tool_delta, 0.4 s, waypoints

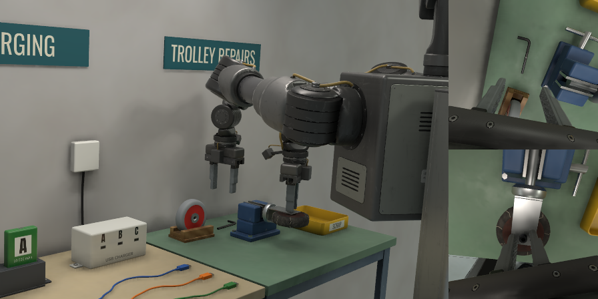R 204 388 1631, 0 100 0, 37 0 93, 22. L 17 375 1769, 1 100 1, 79 0 -61, 60. Base. Camera 1352, 1 15 99, 100 -6 0

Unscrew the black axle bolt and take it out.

R500500500500500498478 L500500500500500500500 B500500500
